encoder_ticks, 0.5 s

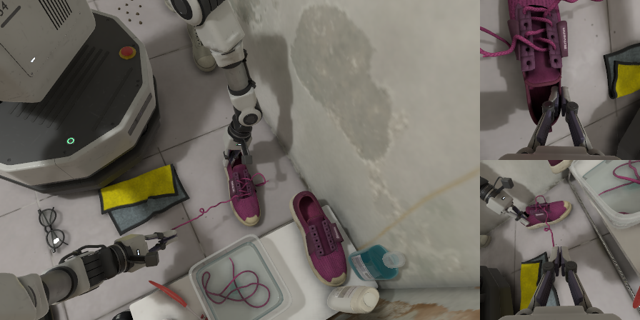R joints 107 37 115 105 -43 14, 478 -278 155, 48 62 -62, 47 -78 -41, 2. L joints 96 -20 75 52 -30 -88, 538 6 63, -11 -35 -93, -85 -45 27, 4. Torso joints 30. Camera 648 -360 947, -8 40 -91, 95 32 5
3267,2471,3357,3238,1561,2212,2,3142,1821,2897,2637,1703,1051,4,30

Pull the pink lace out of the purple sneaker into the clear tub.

3265,2481,3358,3234,1561,2206,0,3142,1821,2899,2643,1705,1044,0,30
